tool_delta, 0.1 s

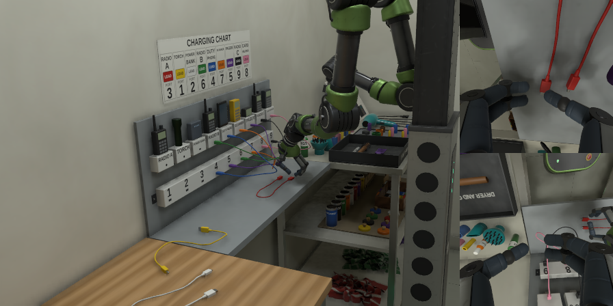R 389 427 1973, -20 97 11, -49 0 -87, 21, tips 0 -19 130, 12 19 130, -12 18 130. L 220 621 1820, 15 98 14, -82 5 56, 21, tips 0 19 130, 12 -18 130, -12 -19 131. Base. Camera 646, -2 27 96, 100 6 0

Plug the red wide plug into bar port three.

R500500500500500500499t500500500i500500500m500500500 L501507503500500506500t500500500i500500500m500499500 B500500500
